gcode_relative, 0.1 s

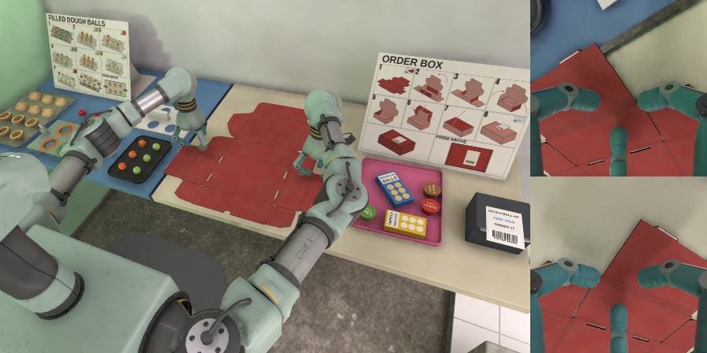R 634 -209 824, -8 0 -100, -100 -1 8, 40, tips 0 -28 133, 24 14 132, -24 14 132. L 632 212 824, -8 0 -100, 100 0 -8, 40, tips 0 28 132, 24 -14 132, -24 -14 132. Base. Camera -16 -370 1593, 58 30 -76, 37 -92 -8

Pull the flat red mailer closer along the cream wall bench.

T1 G91 G1 X-0.1 Y0.8 Z-7.7 A0.0 B0.0 C0.0 S40.5
T2 G91 G1 X-0.7 Y-0.2 Z-7.6 A0.0 B0.0 C0.0 S39.7
